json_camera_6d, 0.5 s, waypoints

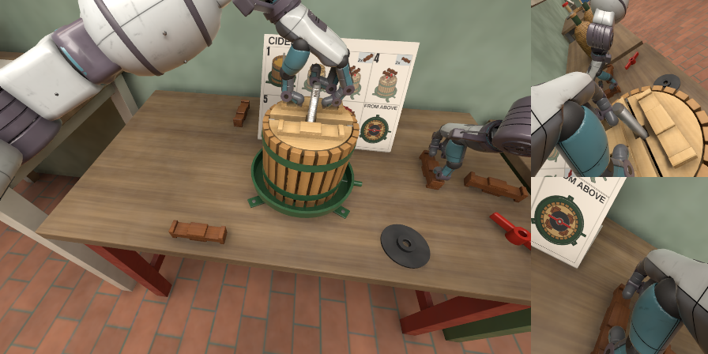R 471 -36 645, 0 64 77, 26 -75 61, 30, tips 24 23 134, 24 93 136, 9 55 93. L 97 -149 476, 1 67 74, -99 -10 10, 19, tips 24 -30 134, 25 -84 136, 9 -56 80. Base. Camera 505, 0 -65 -76
{"right": {"position": [0.471, -0.036, 0.645], "rotation": [-0.967, -0.195, 0.165, 0.256, -0.747, 0.614], "gripper": 0.030, "thumb": [0.024, 0.023, 0.134], "index": [0.024, 0.093, 0.136], "middle": [0.009, 0.055, 0.093]}, "left": {"position": [0.097, -0.149, 0.476], "rotation": [-0.140, 0.737, -0.661, -0.990, -0.099, 0.100], "gripper": 0.019, "thumb": [0.024, -0.030, 0.134], "index": [0.025, -0.084, 0.136], "middle": [0.009, -0.056, 0.080]}, "base": [0.000, 0.000, 0.000]}

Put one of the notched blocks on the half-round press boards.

{"right": {"position": [0.471, -0.029, 0.652], "rotation": [-0.968, -0.194, 0.161, 0.252, -0.744, 0.619], "gripper": 0.031, "thumb": [0.024, 0.023, 0.134], "index": [0.024, 0.093, 0.136], "middle": [0.009, 0.055, 0.093]}, "left": {"position": [0.097, -0.143, 0.482], "rotation": [-0.140, 0.737, -0.661, -0.990, -0.099, 0.100], "gripper": 0.004, "thumb": [0.025, -0.045, 0.128], "index": [0.028, -0.069, 0.129], "middle": [0.009, -0.056, 0.080]}, "base": [0.001, -0.001, -0.001]}
